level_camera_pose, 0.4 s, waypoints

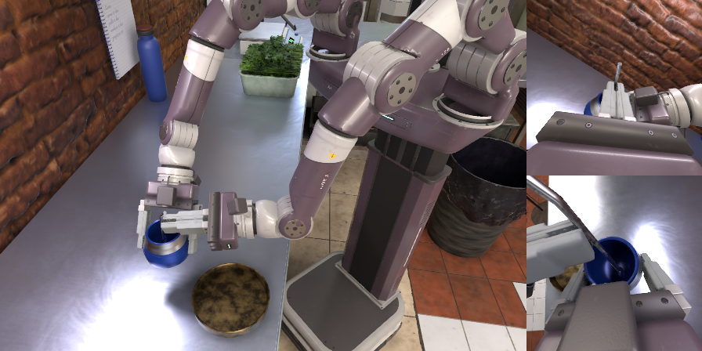R -182 552 458, -8 74 -67, -99 0 12, 91. L -162 471 439, -100 7 -3, -5 -33 94, 4. Camera 667, 1 63 78, 100 -1 0
R454638364492574433401500512091 L460618360400507497495467594004

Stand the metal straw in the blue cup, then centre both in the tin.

R454638364492574433401500512076 L457619361403525497493483598000
